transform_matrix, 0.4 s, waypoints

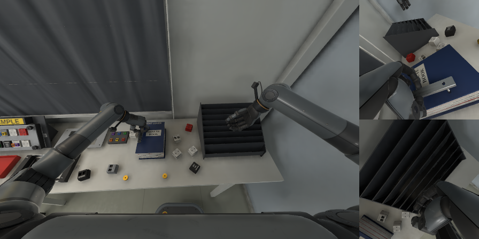R 501 -250 253, -3 87 -50, 2 -50 -87, 13, tips 17 32 123, 25 62 125, 6 61 125, -14 62 121. L 537 227 113, 0 0 -100, -24 97 0, 6, tips 17 -30 107, 25 -59 109, 6 -45 63, -14 -43 56. Base. Head 0 50. Camera 127 0 722, 64 0 -77, 0 -100 0
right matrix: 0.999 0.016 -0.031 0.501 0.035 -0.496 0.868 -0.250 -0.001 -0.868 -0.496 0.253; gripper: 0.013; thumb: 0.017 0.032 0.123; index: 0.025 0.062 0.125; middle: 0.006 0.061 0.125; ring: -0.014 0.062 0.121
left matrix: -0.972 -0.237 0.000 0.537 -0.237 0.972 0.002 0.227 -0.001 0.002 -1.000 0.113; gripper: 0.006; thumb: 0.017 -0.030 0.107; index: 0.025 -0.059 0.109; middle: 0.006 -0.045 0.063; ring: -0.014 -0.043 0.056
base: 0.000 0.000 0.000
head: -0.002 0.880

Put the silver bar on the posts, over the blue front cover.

right matrix: 0.999 0.018 -0.030 0.500 0.035 -0.496 0.868 -0.250 0.001 -0.868 -0.496 0.253; gripper: 0.014; index: 0.024 0.062 0.125
left matrix: -0.966 -0.257 -0.019 0.536 -0.256 0.966 -0.038 0.229 0.029 -0.032 -0.999 0.110; gripper: 0.000; thumb: 0.019 -0.035 0.105; index: 0.024 -0.053 0.105; ring: -0.013 -0.043 0.057
